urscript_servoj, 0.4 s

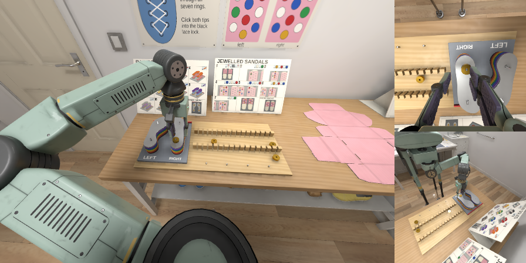R joints -77 107 69 118 65 100 138, 602 96 127, 0 0 -100, 6 100 0, 40. Torso joints 584. Base. Head 3 45. Camera 237 4 496, 71 4 -71, 5 -100 0
servoj([-1.3490, 1.8644, 1.2082, 2.0563, 1.1374, 1.7392, 2.4021])
rq_move(169)
set_torso([0.584])
set_base([0.000, 0.000, 0.0000])
set_head([0.0508, 0.7850])

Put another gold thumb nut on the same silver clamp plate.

servoj([-1.3044, 1.9437, 1.2560, 2.0463, 1.0896, 1.6574, 1.7505])
set_base([0.000, 0.000, 0.0002])
